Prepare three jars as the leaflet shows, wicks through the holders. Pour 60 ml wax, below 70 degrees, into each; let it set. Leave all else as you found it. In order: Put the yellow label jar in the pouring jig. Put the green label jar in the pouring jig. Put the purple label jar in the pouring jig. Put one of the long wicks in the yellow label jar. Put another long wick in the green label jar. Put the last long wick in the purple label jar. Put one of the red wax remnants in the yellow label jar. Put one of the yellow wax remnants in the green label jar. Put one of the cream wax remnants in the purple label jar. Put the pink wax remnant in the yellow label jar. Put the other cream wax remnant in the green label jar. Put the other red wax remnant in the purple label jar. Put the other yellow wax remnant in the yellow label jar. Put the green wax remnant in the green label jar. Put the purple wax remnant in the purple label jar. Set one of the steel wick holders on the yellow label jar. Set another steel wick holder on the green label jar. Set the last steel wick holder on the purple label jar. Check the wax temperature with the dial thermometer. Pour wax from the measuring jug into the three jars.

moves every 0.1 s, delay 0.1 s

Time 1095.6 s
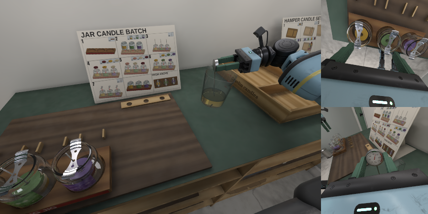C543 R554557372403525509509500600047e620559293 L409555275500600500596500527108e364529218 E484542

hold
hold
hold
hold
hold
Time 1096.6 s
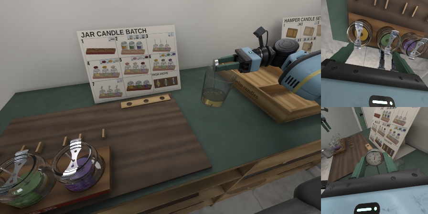C543 R554557372403525509509500600047e620559293 L409555275500600500596500527108e364529218 E484542

hold
hold
hold
hold
hold
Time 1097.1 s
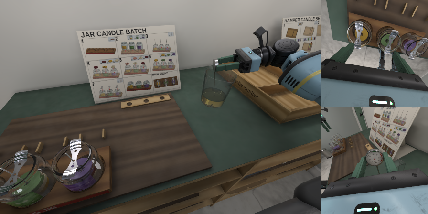C543 R554557372403525509509500600047e620559293 L409555275500600500596500527108e364529218 E484542

hold
hold
hold
hold
hold
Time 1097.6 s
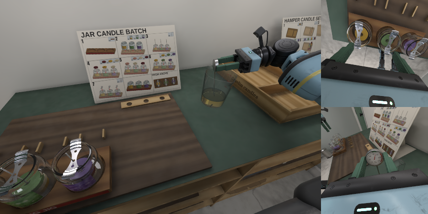C543 R554557372403525509509500600047e620559293 L409555275500600500596500527108e364529218 E484542

hold
hold
hold
hold
hold
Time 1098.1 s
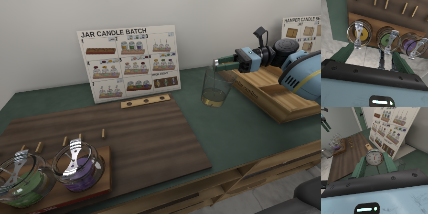C543 R554557372403525509509500600047e620559293 L409555275500600500596500527108e364529218 E484542

hold
hold
hold
hold
hold
